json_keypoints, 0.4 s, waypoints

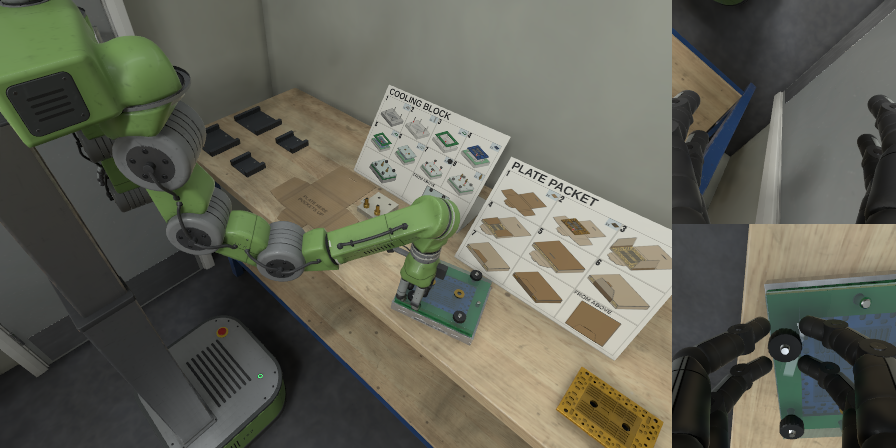R 405 -521 72, 0 0 -100, 98 21 0, 21, tips 19 -18 146, 18 20 147, -18 19 147, -18 -18 147. L 134 488 -9, 0 0 -100, -70 71 0, 126, tips 18 74 147, 18 -74 147, -18 -74 147, -18 74 147. Base. Camera -91 -759 832, 50 50 -71, 71 -70 0
{"right": {"points": [404.6, -520.6, 192.3, 384.6, -525.2, 72.3, 425.1, -516.3, 72.4], "thumb": [18.6, -17.7, 146.4], "index": [18.4, 19.8, 146.7], "middle": [-18.4, 19.2, 146.7], "ring": [-18.4, -18.4, 146.5]}, "left": {"points": [134.0, 488.7, 111.2, 82.3, 540.3, -8.8, 185.1, 436.5, -8.8], "thumb": [18.4, 74.0, 146.6], "index": [18.4, -74.1, 146.5], "middle": [-18.4, -74.1, 146.5], "ring": [-18.4, 74.1, 146.5]}, "base": [0.0, 0.0, 0.000]}

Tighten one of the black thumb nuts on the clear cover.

{"right": {"points": [404.8, -520.1, 192.7, 389.7, -508.1, 72.6, 420.3, -534.0, 72.9], "index": [18.4, 18.4, 146.5], "middle": [-18.4, 18.1, 146.8], "ring": [-18.4, -18.0, 146.1]}, "left": {"points": [133.9, 488.5, 111.3, 82.2, 540.2, -8.7, 185.1, 436.5, -8.7]}}
